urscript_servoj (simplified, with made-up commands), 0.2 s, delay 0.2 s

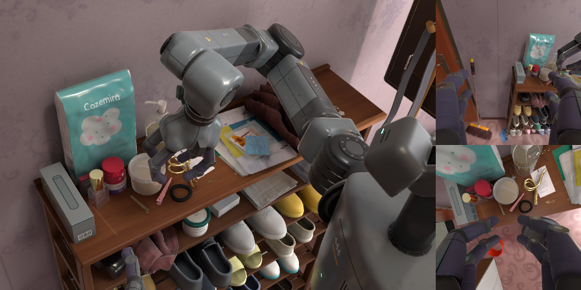R joints 101 82 -65 130 -82 115 33, 400 -289 164, 22 -16 -96, -95 -25 -18, 35, tips 22 -27 176, 22 27 176, -22 27 176, -22 -27 176. L joints 33 44 -13 121 -89 62 -107, 559 14 220, 41 -86 -30, -90 -44 5, 151, tips 22 88 176, 22 -88 176, -22 -88 176, -22 88 176. Torso joints 652. Camera 458 439 974, -14 -69 -71, -99 11 9
right: servoj([1.7580, 1.4315, -1.1284, 2.2624, -1.4242, 2.0015, 0.5729])
right: rq_move(195)
right: set_thumb([0.022, -0.027, 0.176])
right: set_index([0.022, 0.027, 0.176])
right: set_middle([-0.022, 0.027, 0.176])
right: set_ring([-0.022, -0.027, 0.176])
left: servoj([0.5762, 0.7602, -0.2324, 2.1144, -1.5591, 1.0814, -1.8643])
left: rq_move(0)
left: set_thumb([0.022, 0.088, 0.176])
left: set_index([0.022, -0.088, 0.176])
left: set_middle([-0.022, -0.088, 0.176])
left: set_ring([-0.022, 0.088, 0.176])
set_torso([0.652])

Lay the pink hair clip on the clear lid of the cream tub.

right: servoj([1.6807, 1.4359, -1.1745, 2.2040, -1.3815, 1.9487, 0.7154])
right: set_thumb([0.022, -0.028, 0.177])
right: set_index([0.022, 0.028, 0.176])
right: set_middle([-0.022, 0.028, 0.176])
right: set_ring([-0.022, -0.028, 0.176])
